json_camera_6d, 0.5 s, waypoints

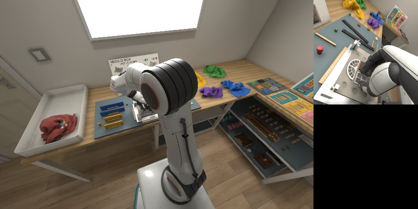R -74 27 804, 1 68 73, 97 -19 17, 24, tips 21 44 176, 34 89 178, 9 90 178, -14 56 90, -31 56 82. Base. Camera 669, 0 -68 -74
{"arm": {"position": [-0.074, 0.027, 0.804], "rotation": [-0.257, -0.707, 0.659, 0.966, -0.193, 0.170], "gripper": 0.024, "thumb": [0.021, 0.044, 0.176], "index": [0.034, 0.089, 0.178], "middle": [0.009, 0.090, 0.178], "ring": [-0.014, 0.056, 0.090], "little": [-0.031, 0.056, 0.082]}, "base": [0.000, 0.000, 0.000]}

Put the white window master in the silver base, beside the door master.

{"arm": {"position": [-0.074, 0.020, 0.798], "rotation": [-0.257, -0.707, 0.659, 0.966, -0.193, 0.170], "gripper": 0.029, "thumb": [0.021, 0.041, 0.177], "index": [0.033, 0.091, 0.179], "middle": [0.009, 0.091, 0.178], "ring": [-0.014, 0.057, 0.093], "little": [-0.030, 0.056, 0.084]}, "base": [0.000, 0.000, 0.000]}
